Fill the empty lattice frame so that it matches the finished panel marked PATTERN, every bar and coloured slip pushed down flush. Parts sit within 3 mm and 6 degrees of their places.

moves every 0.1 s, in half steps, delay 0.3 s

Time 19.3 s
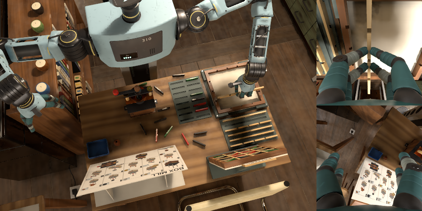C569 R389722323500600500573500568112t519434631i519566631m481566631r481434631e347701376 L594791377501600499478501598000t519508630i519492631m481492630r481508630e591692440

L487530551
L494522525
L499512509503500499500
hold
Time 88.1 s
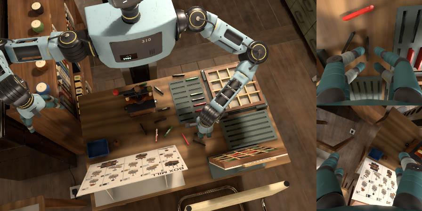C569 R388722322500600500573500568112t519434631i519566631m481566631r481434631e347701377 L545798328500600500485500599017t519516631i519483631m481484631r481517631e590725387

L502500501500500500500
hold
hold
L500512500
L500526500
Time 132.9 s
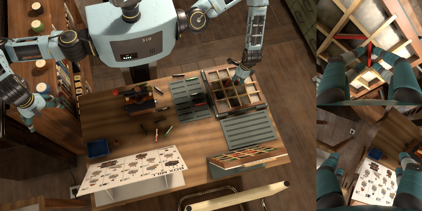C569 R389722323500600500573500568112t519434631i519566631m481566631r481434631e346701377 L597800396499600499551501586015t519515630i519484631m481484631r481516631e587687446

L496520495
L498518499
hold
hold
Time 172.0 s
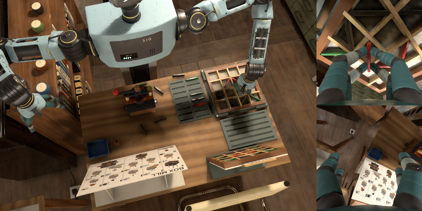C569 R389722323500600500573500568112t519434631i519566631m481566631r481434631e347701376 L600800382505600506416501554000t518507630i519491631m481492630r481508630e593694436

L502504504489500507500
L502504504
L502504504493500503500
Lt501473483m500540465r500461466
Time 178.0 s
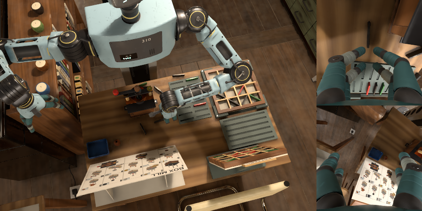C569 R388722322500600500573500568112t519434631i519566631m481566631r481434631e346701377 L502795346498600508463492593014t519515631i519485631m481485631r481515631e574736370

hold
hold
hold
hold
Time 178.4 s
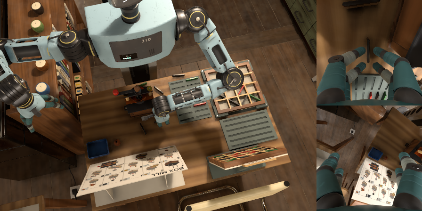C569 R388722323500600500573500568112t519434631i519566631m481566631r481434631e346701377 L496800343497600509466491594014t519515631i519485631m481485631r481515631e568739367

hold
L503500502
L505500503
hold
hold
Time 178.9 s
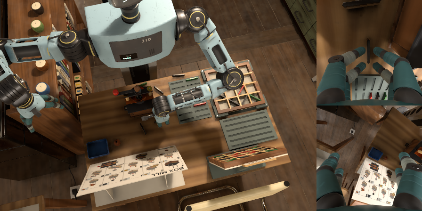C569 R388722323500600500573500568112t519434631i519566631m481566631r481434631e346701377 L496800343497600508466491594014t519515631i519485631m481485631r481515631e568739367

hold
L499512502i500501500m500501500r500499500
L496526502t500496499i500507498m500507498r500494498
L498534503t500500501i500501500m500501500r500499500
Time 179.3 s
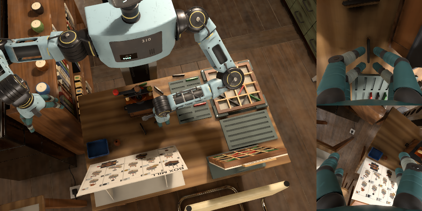C569 R388722323500600500573500568112t519434631i519566631m481566631r481434631e346701377 L496800343497600508466491594014t519515631i519485631m481485631r481515631e568739367

L499534502t500496499i500507498m500507498r500493498
L502526501t500501501i500498501m500498501r500501501
L501520503
Lr500503501
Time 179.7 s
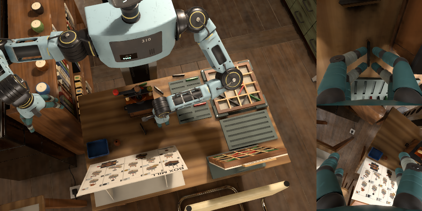C569 R388722323500600500573500568112t519434631i519566631m481566631r481434631e346701377 L495804344497600509466491593009t519514631i519488630m481489630r481512630e568740368

hold
hold
Lt500494500i500505500m500505500r500495500
Lr500495500
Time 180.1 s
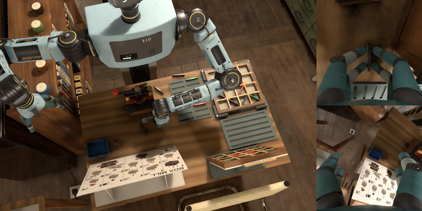C569 R388722323500600500573500568112t519434631i519566631m481566631r481434631e346701377 L495807344497600508466491594011t519514632i519487631m481487631r481513631e567742368

Lt500494499i500506500m500506500
Lt500498499i500502499m500502499r500499499
Lt500487493i500520489m500520489r500481490
Lt500476485i500535475m500535475r500466476
Lt500470479i500543463m500542464r500458465
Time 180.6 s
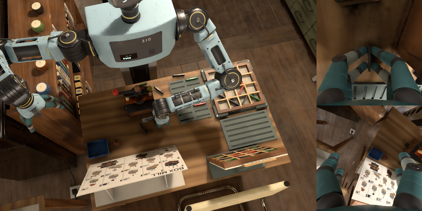C569 R388722323500600500573500568112t519434631i519566631m481566631r481434631e346701377 L495807344497600508466491594004t519510632i519490632m481490632r481510631e567742368

Li500542464
Lr500460466
Lt500472481
Lr500460467
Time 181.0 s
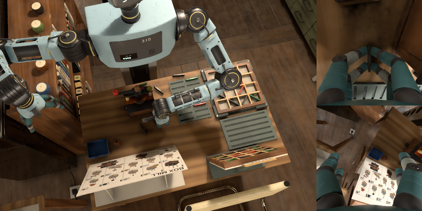C569 R388722323500600500573500568112t519434631i519566631m481566631r481434631e346701377 L495807344497600508466491594000t519507630i519491631m481492630r481508630e567742368

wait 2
L502480501
L505458503
L521434508498498499500
L545422519498494499500e546462512
L586428532499488497500e577452543
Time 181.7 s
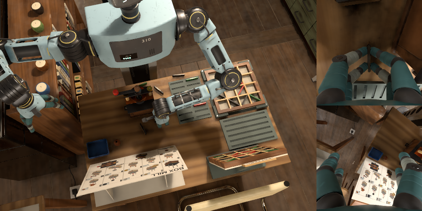C569 R388722323500600500573500568112t519434631i519566631m481566631r481434631e346701377 L496804344497600508466491594000t519507630i519491631m481492630r481508630e568741368

L622446546500484496500e600446579
L650468554500480496500e609438613
L663484559500476496500e606430639
L667492562499474494500e592418651
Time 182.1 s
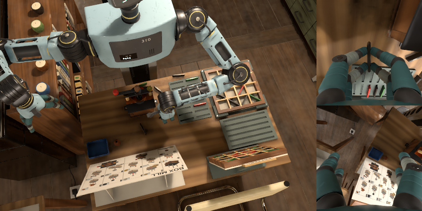C569 R388722322500600500573500568112t519434631i519566631m481566631r481434631e346701377 L504794346497600507462493592000t519507630i519491631m481492630r481508630e574736370

L668496563500472493500
L668498563500470493500
L668500563500470493500
L668500563501470491500
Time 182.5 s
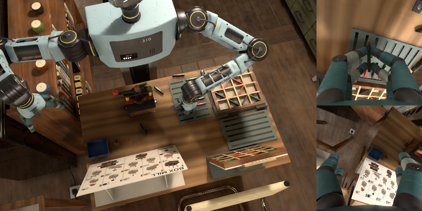C569 R389722323500600500573500568112t519434631i519566631m481566631r481434631e346701377 L530791355498600506450494586000t519507630i519491631m481492630r481508630e592726391

L668498563501470491500
L668498563501470491500
L668498563500470493500
L668498563500472493500
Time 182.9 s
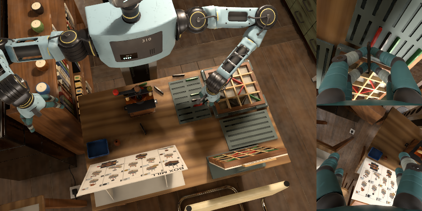C569 R389722323500600500573500568112t519434631i519566631m481566631r481434631e347701377 L560791367501600506435496575000t519507630i519491631m481492630r481508630e598705422

L669498561500474493500e473454559
L668500560500476493500e478470543
L660504557501478494500t500473482i500542463m500541464e484484533
L630520548500484496500
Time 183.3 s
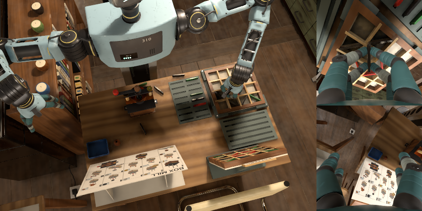C569 R389722323500600500573500568112t519434631i519566631m481566631r481434631e346701376 L585791375503600506424498565000t519507630i519491631m481492631r481508630e594696434

L595534536500490496500
L555534522
L524524510
hold
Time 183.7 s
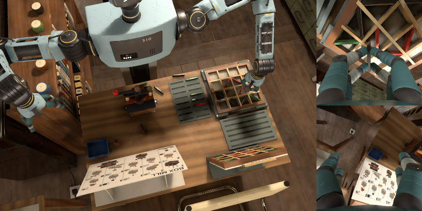C569 R389722323500600500573500568112t519434631i519566631m481566631r481434631e346701377 L609793384504600507417500556000t519507630i519491631m481492630r481508630e591692439

hold
hold
hold
hold
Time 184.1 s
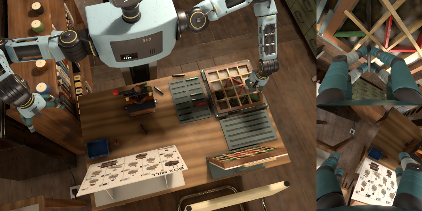C569 R389722323500600500573500568112t519434631i519566631m481566631r481434631e347701376 L614797386505600507417501555000t519507630i519491631m481492630r481508630e592693438

hold
L497500498
hold
hold
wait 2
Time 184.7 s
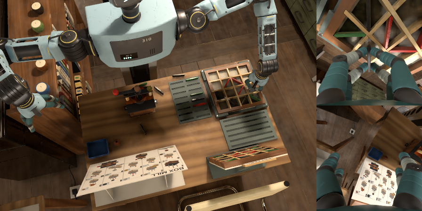C569 R389722323500600500573500568112t519434631i519566631m481566631r481434631e347701376 L614797386506600507417501555000t519507630i519491631m481492630r481508630e592693438

L499502502
L499506502498498499500
L499510502
L499512502
L497512501
L497510498
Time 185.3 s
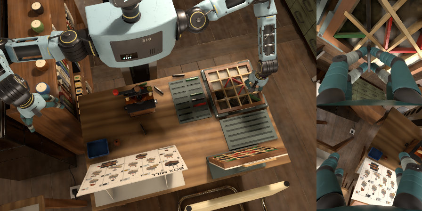C569 R389722323500600500573500568112t519434631i519566631m481566631r481434631e347701376 L614797385506600507416501555000t519507630i519491631m481492630r481508630e593694437

L495506497499500502500t500473483i500542462
L498504499495500504500
L499504502492500505500
L501504503490500505500
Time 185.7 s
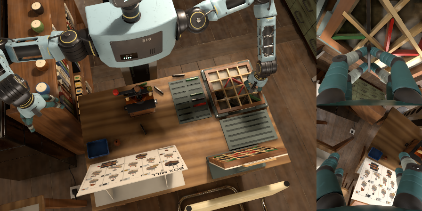C569 R389722323500600500573500568112t519434631i519566631m481566631r481434631e347701376 L613800385506600506416502554000t519507630i519491631m481492630r481508630e593695436

L501504503490500505500
L501504503491500504500
L501502503493500503500
hold
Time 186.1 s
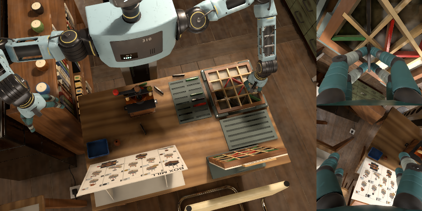C569 R389722323500600500573500568112t519434631i519566631m481566631r481434631e347701376 L613800385504600503416501554000t519507630i519491631m481492630r481508630e593694437

L499500502
L499500502
hold
hold
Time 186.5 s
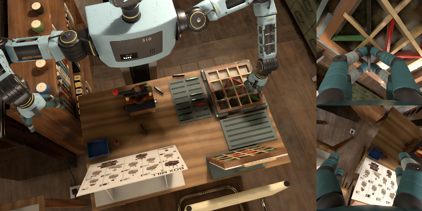C569 R389722323500600500573500568112t519434631i519566631m481566631r481434631e347701376 L614801385502600499416502554000t519507630i519491631m481492630r481508630e592694438

Lt500482490i500531478m500531479r500471481
Lt500496498i500508496m500508496r500492496
Lt500502500i500498500m500498500r500502500
Lt500503500i500496500m500496500r500503500
Lt500505500i500494500m500494500r500506500
Lt500507500i500494500m500493500r500506500
Lt500508501i500494501m500493501r500507501
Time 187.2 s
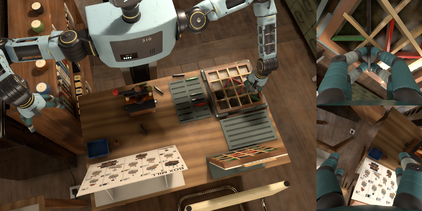C569 R389722323500600500573500568112t519434631i519566631m481566631r481434631e347701376 L614801385502600499416502554004t519510630i519489631m481490631r481510630e592694438

Lt500507501i500496500r500507501
Li500498500r500506501
Li500499500m500498500r500506501
Lt500502501i500501500
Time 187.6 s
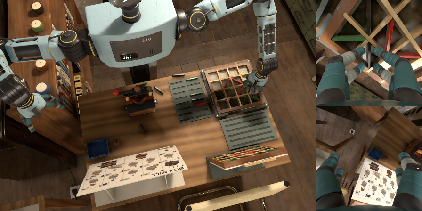C569 R389722323500600500573500568112t519434631i519566631m481566631r481434631e347701376 L614801385502600499416502554016t519516630i519484631m481484631r481515630e592694438

Lm500499500
Lm500501500r500503501
Lt500501501r500502501
Lr500501501
L498494503t500500501m500501500r500500501
L498482503r500500501
L490478508502500501500r500498500
L479484515502500504500t500498499r500497499
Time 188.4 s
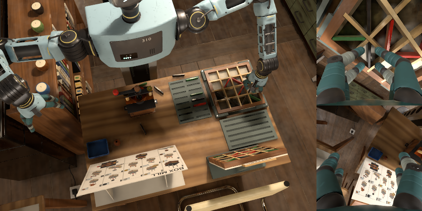C569 R389722323500600500573500568112t519434631i519566631m481566631r481434631e347701376 L614801385501600499416502554018t519518631i519484631m481483631r481520631e592694438

L476500516
L481514512r500498500
L491520506
L496518502r500499500
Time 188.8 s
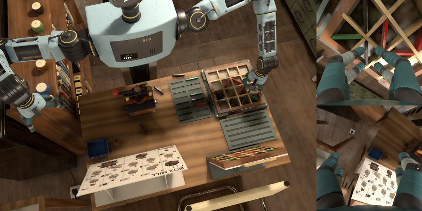C569 R389722323500600500573500568112t519434631i519566631m481566631r481434631e347701376 L611798387500600500416500554017t519517631i519484631m481483631r481518631e591692440

L500512500
L500506500
hold
hold
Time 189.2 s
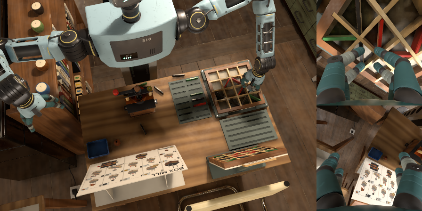C569 R389722323500600500573500568112t519434631i519566631m481566631r481434631e347701376 L610801387500600500416500554017t519517631i519484631m481484631r481517631e592692439

Li500499501
Lm500499501
hold
L497498501i500498501
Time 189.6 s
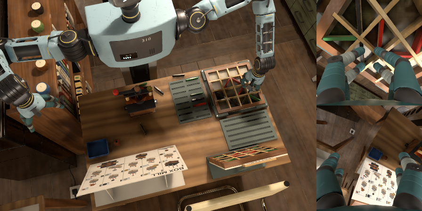C569 R388722323500600500573500568112t519434631i519566631m481566631r481434631e347701377 L610801387500600500416500554016t519517631i519484631m481484631r481517631e592692439

L496484500
L481468493m500499501
L444456477
L401458462i500501500m500500499
L366472450m500501499
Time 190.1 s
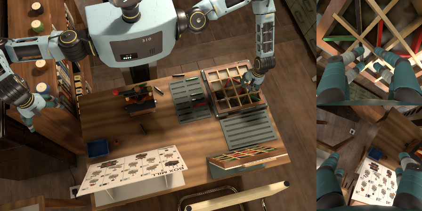C569 R389722323500600500573500568112t519434631i519566631m481566631r481434631e347701376 L609799387500600500416500554018t519517631i519483632m481483632r481517631e591691440

L348486441e516526475
L339496437
L337498436499504502500
L337498436499512502500
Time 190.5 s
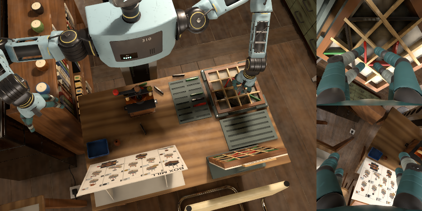C569 R389722323500600500573500568112t519434631i519566631m481566631r481434631e346701376 L594794381500600500416500554017t519517631i519483632m481483631r481517631e591690440

L334498437499526502500
L334498437501548503500
L334498437501572503500
L335498435502594504500e486608341
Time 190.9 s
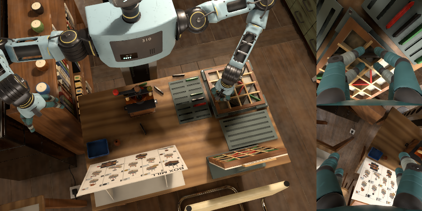C569 R389722323500600500573500568112t519434631i519566631m481566631r481434631e347701376 L564794369500600500419500559017t519517631i519484631m481483631r481517631e597702427

L335498435502608504500e461600325
L337498436503620502500
L336498438503626502500
L338498439504628500500
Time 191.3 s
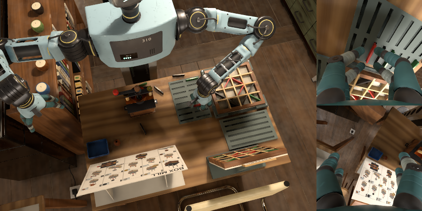C569 R389722323500600500573500568112t519434631i519566631m481566631r481434631e347701376 L537794358499600502455498589017t519517631i519484631m481484631r481517631e596720402

L335496440504628500500
L335496440504624500500
L333496438503618499500e344508368
L335500440503608499500e338496390
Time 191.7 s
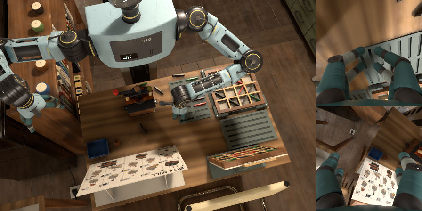C569 R389722323500600500573500568112t519434631i519566631m481566631r481434631e346701377 L514794348502600505516495599017t519517631i519484631m481484631r481517631e585729380

L346506444501592498500
L377522456500568500500
L415534470499544502500
L456532484498524503500
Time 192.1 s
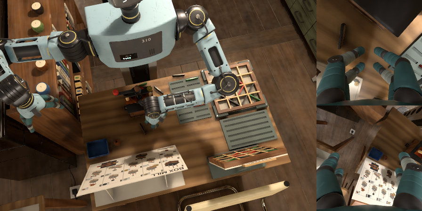C569 R388722322500600500573500568112t519434631i519566631m481566631r481434631e346701377 L488794338507600506572491568017t519517631i519484631m481484631r481517631e561732357

L483522494
hold
hold
hold
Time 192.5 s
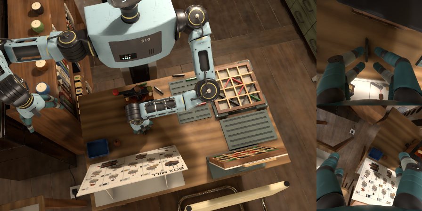C569 R388722323500600500573500568112t519434631i519566631m481566631r481434631e346700377 L473799333508600505588490547017t519517631i519484631m481484631r481517631e542733350

hold
hold
hold
hold
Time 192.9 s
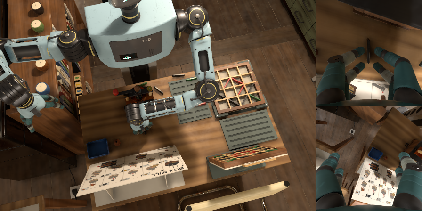C569 R388722323500600500573500568112t519434631i519566631m481566631r481434631e346700377 L473799332508600504588491547017t519517631i519484631m481484631r481517631e542733351

hold
L504500505
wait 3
L502498501
hold
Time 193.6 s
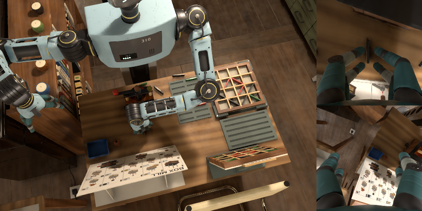C569 R388722323500600500573500568112t519434631i519566631m481566631r481434631e346700377 L474800333507600504588492547017t519517631i519484631m481484631r481517631e543733351

hold
L502508501
L500522500
L499532502500502500500
L501534503
L501530503
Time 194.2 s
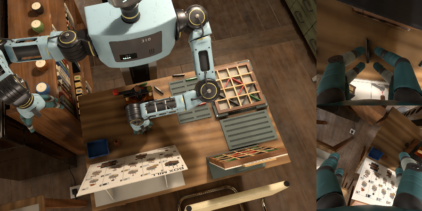C569 R388722323500600500573500568112t519434631i519566631m481566631r481434631e346700377 L474800332508600504588492547017t519517631i519484631m481484631r481517631e543733351

L501522503500500500500
L502514501
hold
hold
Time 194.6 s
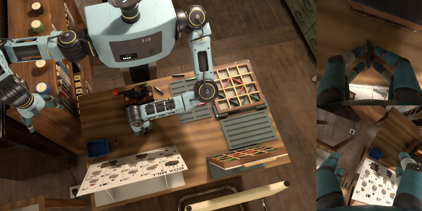C569 R388722323500600500573500568112t519434631i519566631m481566631r481434631e346700377 L474805332508600504588491546017t519517631i519484631m481484631r481517631e541735352

Lt500498500i500503499m500502500r500498500
Lt500496500i500506499m500504500r500495500
Lt500496500i500506500m500504500
Lt500496500i500505500m500504500r500495500
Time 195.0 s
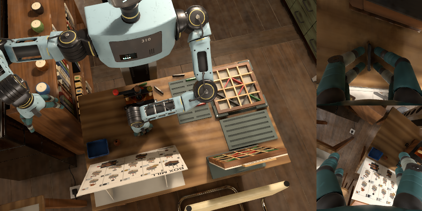C569 R388722323500600500573500568112t519434631i519566631m481566631r481434631e346700377 L474807332508600504588491547016t519516631i519484631m481484631r481516631e541736352

Lt500495500i500504500m500504500r500495500
Li500505500m500504500r500495500
Lt500501500i500501500m500504500r500495500
Lt500493497i500512495m500511495r500489495
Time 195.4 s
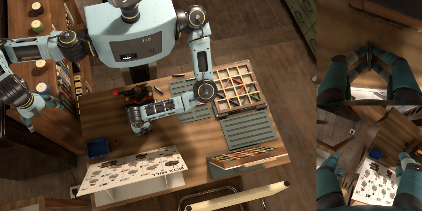C569 R388722323500600500573500568112t519434631i519566631m481566631r481434631e346700377 L474807332508600504588491547006t519512631i519490631m481488631r481511631e541736352

Lt500480490i500529482m500528483r500472483
Lt500470481i500540467m500540468r500460467
Lt500471480i500541464m500541466r500460465
hold
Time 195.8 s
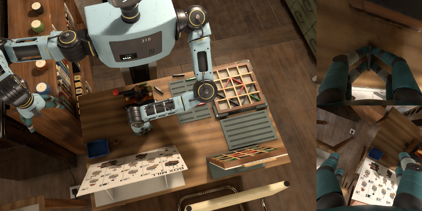C569 R388722323500600500573500568112t519434631i519566631m481566631r481434631e346700377 L474807332508600504588491547002t519509631i519492631m481490631r481508631e541736352

hold
L501480503
L504458505
L520434510500498500500
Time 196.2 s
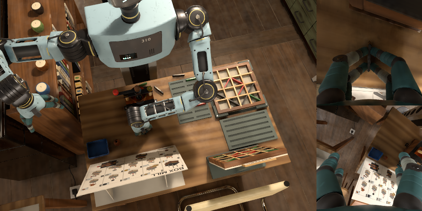C569 R388722323500600500573500568112t519434631i519566631m481566631r481434631e346700377 L474807332508600504588491547000t519508630i519492631m481491630r481507630e541736352

L543420518500496500500
L583428533500492500500e591468512
L619444548501490503500e624466532
L644468559501486503500
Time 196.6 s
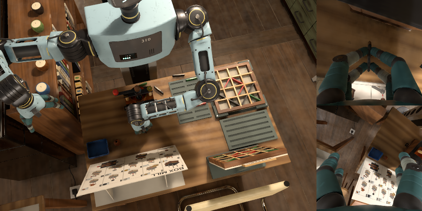C569 R388722323500600500573500568112t519434631i519566631m481566631r481434631e346700377 L476798333508600504588491547000t519508630i519492631m481491630r481507630e545733351

L659484566502484504500
L664494569503482502500
L666498570503482502500
L666498570503480502500
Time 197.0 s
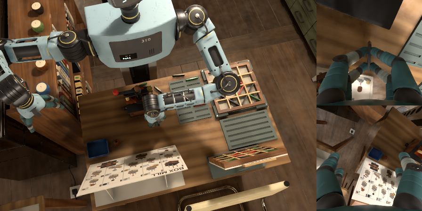C569 R388722323500600500573500568112t519434631i519566631m481566631r481434631e346701377 L493791340505600504585494552000t519508630i519492631m481491630r481507630e561729356

L665500572503480502500
L664500574502478504500
L663500576502478504500
L662500580501478503500t500473482m500540465
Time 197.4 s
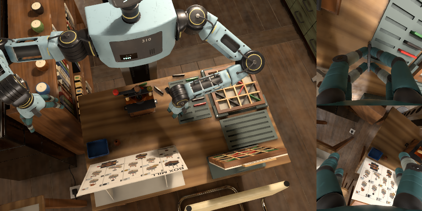C569 R388722323500600500573500568112t519434631i519566631m481566631r481434631e346701377 L520791351502600505579495561000t519508630i519492631m481491630r481507630e585724376

L661498582501478503500
L657498584501478503500
L656498586501478503500e468424661
L655498587501480503500
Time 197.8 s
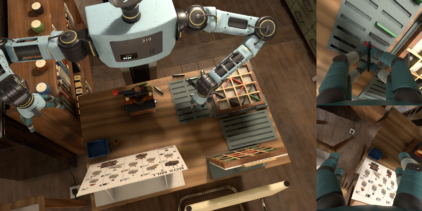C569 R389722323500600500573500568112t519434631i519566631m481566631r481434631e346701377 L550791365498600505570497571000t519508630i519492631m481491630r481507630e598709415

L654498589501480503500
L654500589501482503500
L654500589499482502500e455464573
L653500588499484502500e462480557
